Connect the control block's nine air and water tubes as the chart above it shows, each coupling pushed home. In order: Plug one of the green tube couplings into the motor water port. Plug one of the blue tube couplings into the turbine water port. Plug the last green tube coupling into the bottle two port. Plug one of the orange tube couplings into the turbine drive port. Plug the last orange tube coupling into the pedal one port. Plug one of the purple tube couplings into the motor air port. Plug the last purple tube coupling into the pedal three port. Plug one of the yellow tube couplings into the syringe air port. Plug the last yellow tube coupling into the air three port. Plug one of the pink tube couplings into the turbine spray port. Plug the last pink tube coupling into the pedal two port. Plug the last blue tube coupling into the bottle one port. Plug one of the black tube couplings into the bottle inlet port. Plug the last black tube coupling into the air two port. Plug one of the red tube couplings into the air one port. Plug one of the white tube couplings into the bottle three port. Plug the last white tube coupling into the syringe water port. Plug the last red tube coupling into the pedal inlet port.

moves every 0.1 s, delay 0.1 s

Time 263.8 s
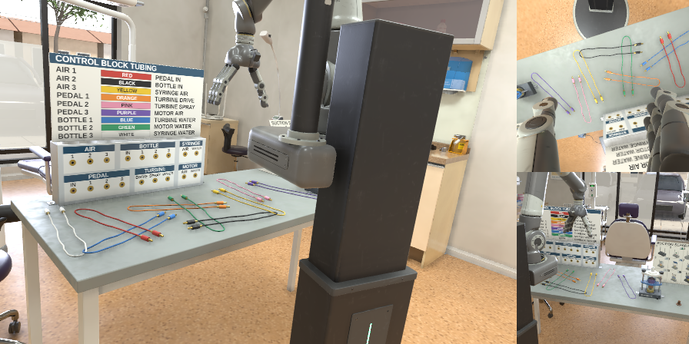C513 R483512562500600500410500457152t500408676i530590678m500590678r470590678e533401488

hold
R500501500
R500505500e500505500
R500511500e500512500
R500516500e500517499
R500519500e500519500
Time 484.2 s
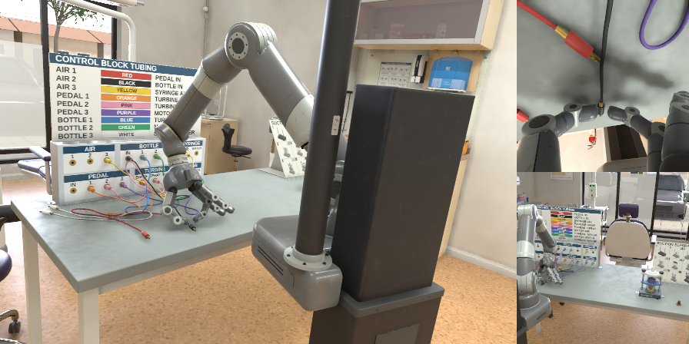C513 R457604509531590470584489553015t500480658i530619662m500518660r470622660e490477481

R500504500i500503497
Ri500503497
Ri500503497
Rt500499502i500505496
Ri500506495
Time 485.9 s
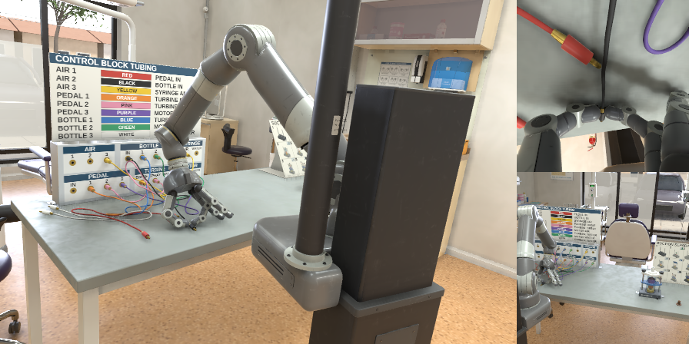C513 R457605509531590470584488553006t500484656i530615665m500513660r470614666e490477481

Ri500494504
Ri500507494r500506496
Ri500511491m500474482r500506496
Ri500510492
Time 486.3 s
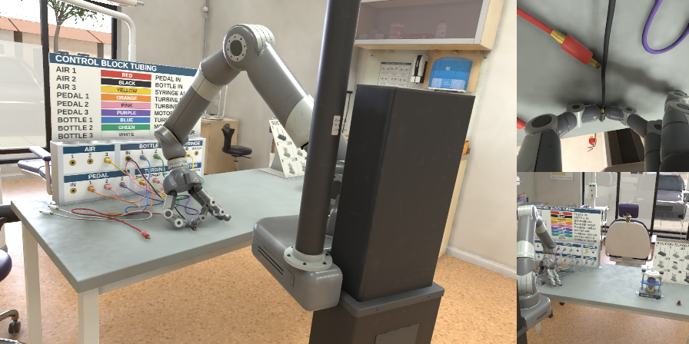C513 R457605509531590471584488553005t500484657i530615665m500513661r470609669e490477480

Ri500511490r500506496
Ri500505495r500505496
Ri500501499r500505496
Ri500496504r500506496
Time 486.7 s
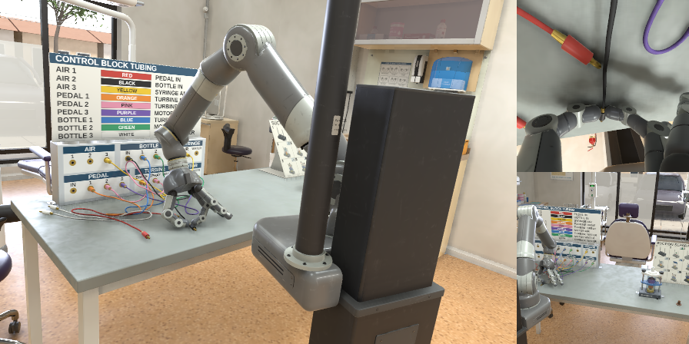C513 R457605509531590470584489553005t500485657i530625656m500513661r470614666e490477481

hold
hold
hold
R501500499
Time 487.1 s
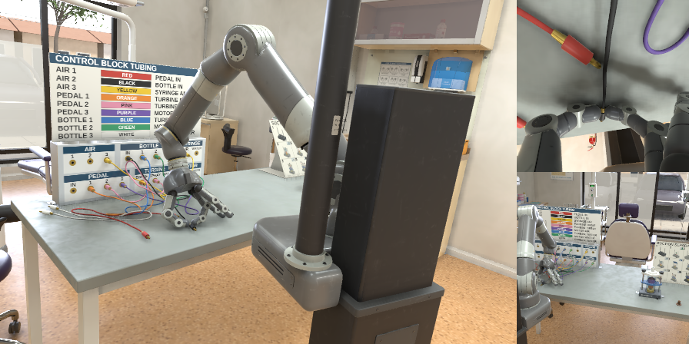C513 R457605509531590470584489553005t500485657i530621660m500513661r470619662e490477481

R501495500
R500486500500498500500
R499477500500495500500
R496474501499486500500
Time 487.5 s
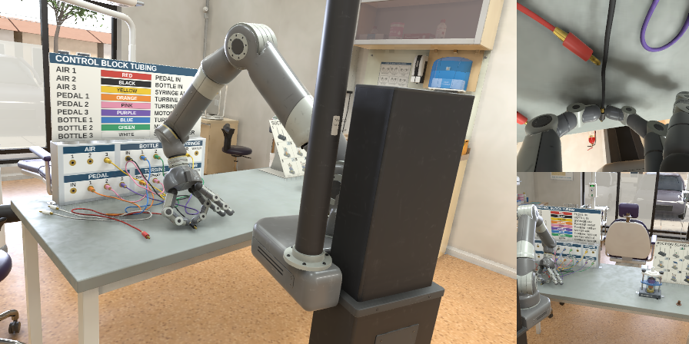C513 R457600509532590471582489556005t500484657i530621660m500513661r470619661e492474479

R492476502499475501500
R489481502499464501500
R488484502498457501500
R486486503498455501500
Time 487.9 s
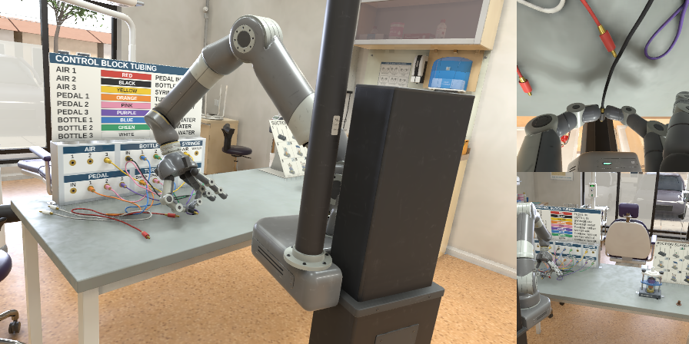C513 R453591510540591485552491585005t500484657i530621660m500513661r470619661e493472475

R487487503498455500500
R487486502498454500500
R486486503498454500500
R484487503498455499500
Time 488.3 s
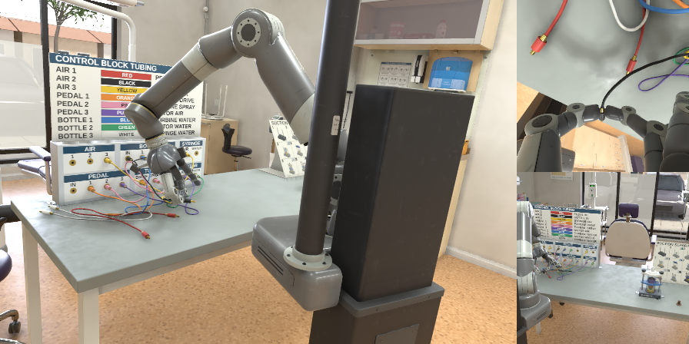C513 R447585512540591511483495598005t500484657i530621660m500512661r470619661e496468470

R480487504499455499500
R471487506499455499500
R461487508499455498500
R453489511499455498500
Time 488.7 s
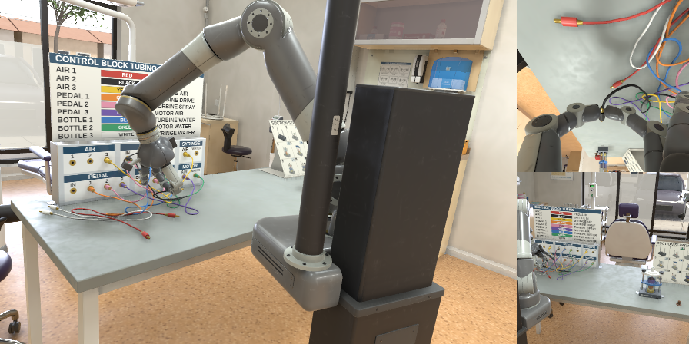C513 R435579515526591533423499564005t500484657i530621660m500512661r470619661e499466468

R450489512499455498500
R450488512500455498500
R449488512500455499500
R448489512500455499500
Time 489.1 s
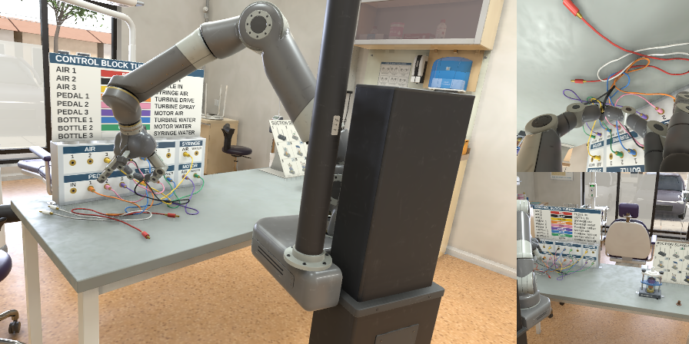C513 R412574520502591542400504498005t500484657i530621660m500512661r470619661e497468471

R449489513501456499500
R453492514501460499500
R458495514501467500500
R468500515500479501500
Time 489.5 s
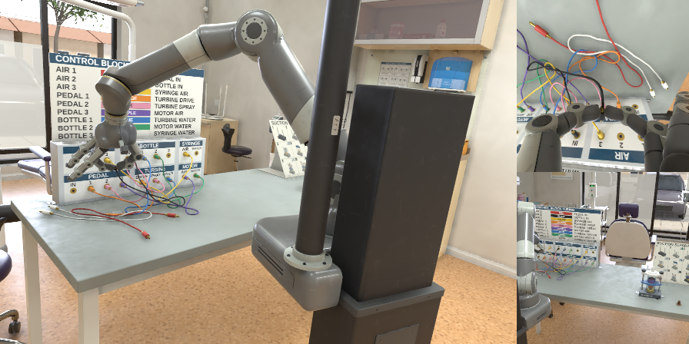C513 R390570525480591537421507439005t500484658i530621660m500512661r470619661e494473480

R479504514500490501500
R489505510500496501500
R495503506
R498500503
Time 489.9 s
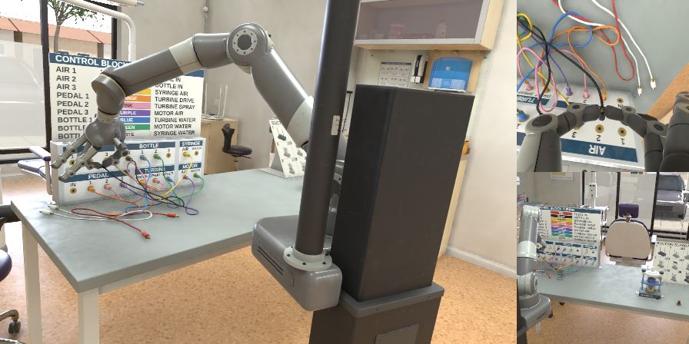C513 R381571529474591534432508427005t500484658i530621660m500512661r470619661e490478484

hold
hold
hold
hold
hold
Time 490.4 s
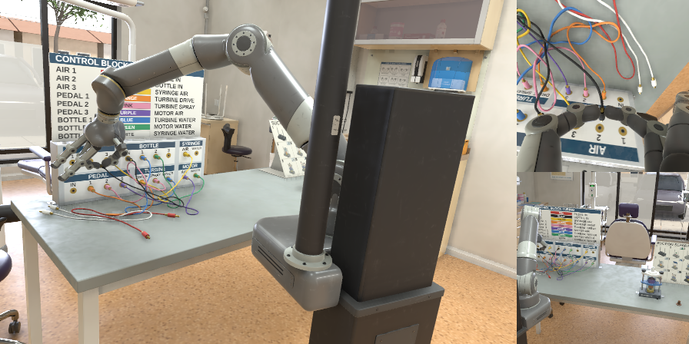C513 R381571530474590534431507428005t500484658i530621660m500512661r470619661e490478484

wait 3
R498500502500501500500
R495500506
R491500509499502500500
R489500512499503500500
R488501512
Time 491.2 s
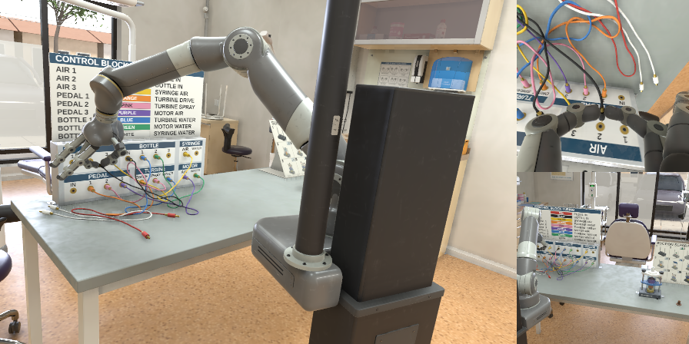C513 R378571533475591533429506429005t500484658i530621660m500512661r470619661e487482486

R489501511500501500500
R493501509
R495501507500501500500
R496500505
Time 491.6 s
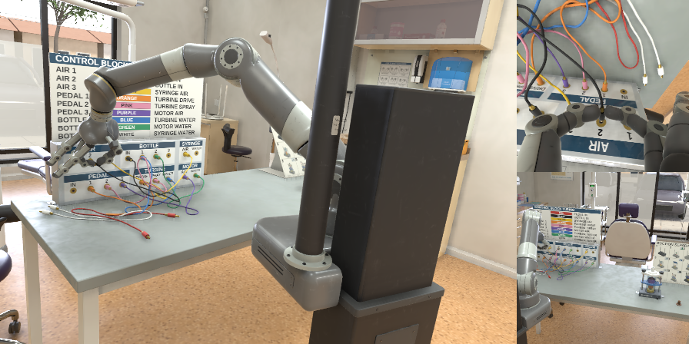C513 R373572537476591534428506431005t500484658i530621660m500512661r470619661e483487488

R496500505
R496500506
R495499508
R495499509
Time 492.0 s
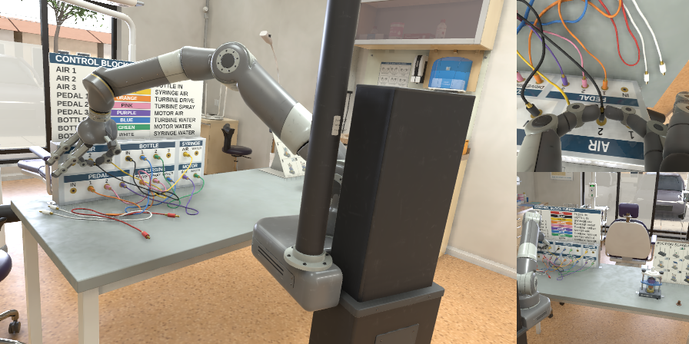C513 R372572539476591533428506431005t500484658i530621660m500512661r470619661e481489488

R495499510
R494500511
R495500510
R496500509
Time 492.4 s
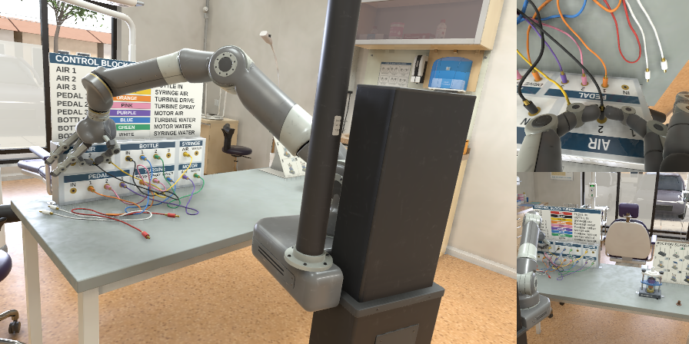C513 R371572540476591533428506431005t500484658i530621660m500512660r470619661e480491489

R497500508
hold
Ri500502498r500511490
Rr500512488
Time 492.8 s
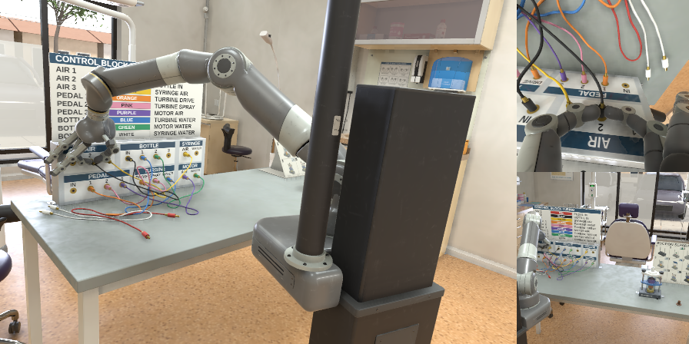C513 R370572541476591533428506430005t500484658i530621660m500512660r470620661e480492489

Rr500511489
Ri500499501r500505495
R500501504i500497503r500500501
R501501501i500498502r500497503
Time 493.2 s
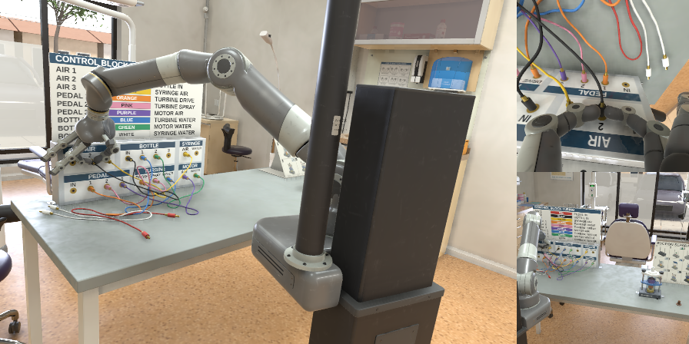C513 R370572541476591533428506431005t500484658i530622660m500512660r470631650e479492489

R502501499
hold
Ri500503498r500505495
R501500501r500505495
